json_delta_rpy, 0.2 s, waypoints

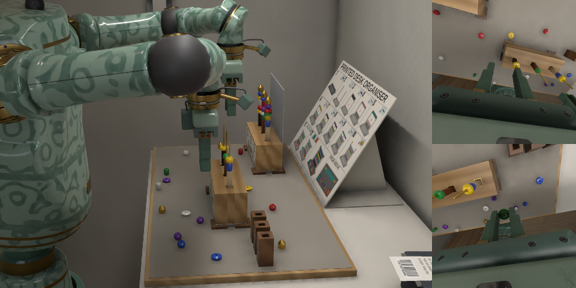R 407 -87 973, 0 0 -100, 1 -100 0, 20. L 481 129 1024, 1 0 -100, 0 -100 0, 36. Camera 348 -1192 1412, 7 94 -34, 100 -8 -1

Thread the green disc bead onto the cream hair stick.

{"right": {"position": {"x": 26.8, "y": 22.7, "z": 34.7}, "rotation": {"roll": 0.1, "pitch": -0.2, "yaw": 0.0}, "grip": 0.00}, "left": {"position": {"x": 6.9, "y": 36.9, "z": -37.2}, "rotation": {"roll": 0.2, "pitch": 0.0, "yaw": 0.1}}}
